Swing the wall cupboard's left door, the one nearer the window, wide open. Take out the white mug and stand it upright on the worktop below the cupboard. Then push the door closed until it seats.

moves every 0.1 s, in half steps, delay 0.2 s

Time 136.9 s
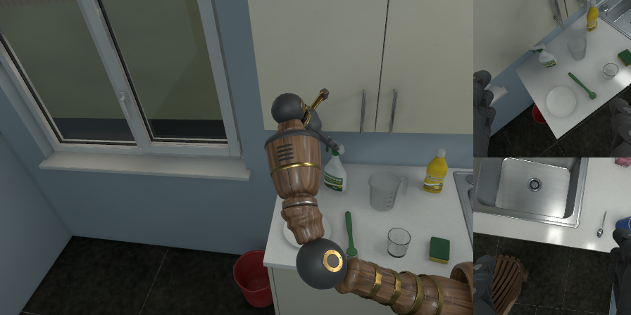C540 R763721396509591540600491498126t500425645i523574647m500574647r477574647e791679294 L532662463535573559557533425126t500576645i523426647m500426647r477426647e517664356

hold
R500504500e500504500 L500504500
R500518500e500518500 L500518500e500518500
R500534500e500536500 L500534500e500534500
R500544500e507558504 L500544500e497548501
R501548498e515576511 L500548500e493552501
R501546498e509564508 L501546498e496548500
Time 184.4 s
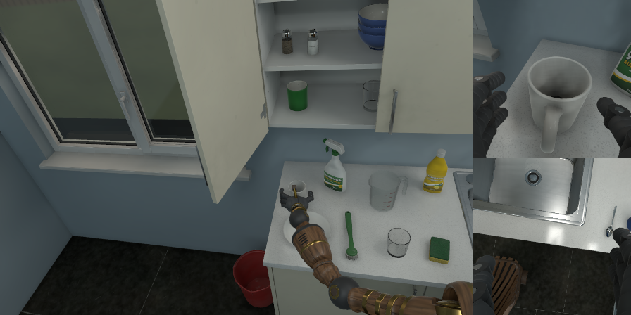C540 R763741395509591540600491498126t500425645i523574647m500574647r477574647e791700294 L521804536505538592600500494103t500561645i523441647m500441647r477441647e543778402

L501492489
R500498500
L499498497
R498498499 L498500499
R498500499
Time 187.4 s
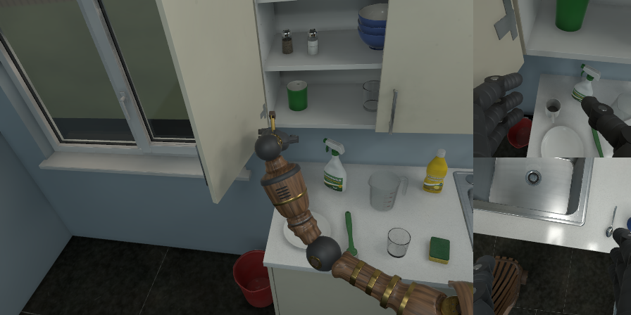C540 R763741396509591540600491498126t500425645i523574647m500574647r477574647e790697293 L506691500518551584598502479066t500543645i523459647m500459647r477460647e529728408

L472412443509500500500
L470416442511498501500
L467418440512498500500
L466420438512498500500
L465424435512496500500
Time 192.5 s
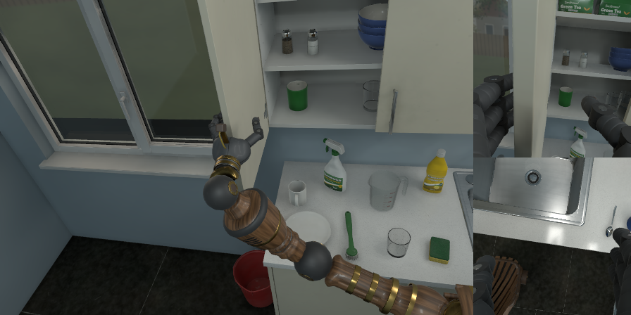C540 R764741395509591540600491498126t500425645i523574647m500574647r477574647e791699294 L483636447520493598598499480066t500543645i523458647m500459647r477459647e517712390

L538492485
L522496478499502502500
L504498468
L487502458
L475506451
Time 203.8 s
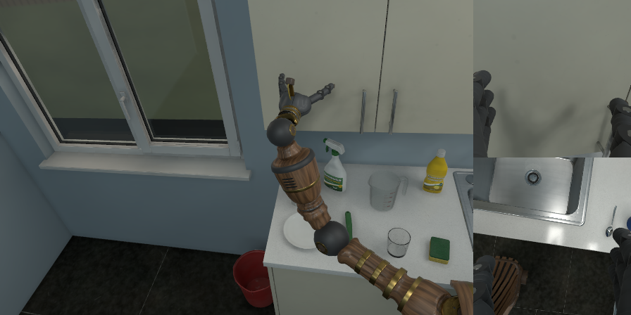C540 R764741396509591540600491498126t500425645i523574647m500574647r477574647e791700294 L531648500540498591591500460126t500576645i523426646m500426647r477426646e534723414

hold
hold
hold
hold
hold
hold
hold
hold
R499498497 L497498494
hold
hold
hold
hold
hold
hold
hold
L500498500
R500500500
hold
hold
hold
hold
hold
hold
hold
hold
hold
hold
hold
hold
hold
hold
hold
hold
hold
hold
hold
R499498497
L501498498
L502500501
hold
hold
hold
hold
hold
hold
hold
hold
hold
hold
hold
hold
hold
L497498494
R498500499 L496498495
R499500502 L496500500
hold
hold
hold
hold
hold
hold
L502500501
hold
hold
hold
hold
hold
R499498497
L503498499
L503500502
hold
hold
R499498497
hold
hold
R499500502
hold
hold
hold
R501500498 L499498497
R501500503 L499500502
L499500502
hold
hold
hold
R501500498
R501500498
hold
hold
hold
hold
hold
hold
L499498497
L501498498
L503500502
L504500505
hold
hold
hold
hold
hold
R499500502 L497500498
hold
hold
R497498496 L498498495
R499500502 L499498497
L499500502
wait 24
R501498494 L502498497
hold
R499500502
done
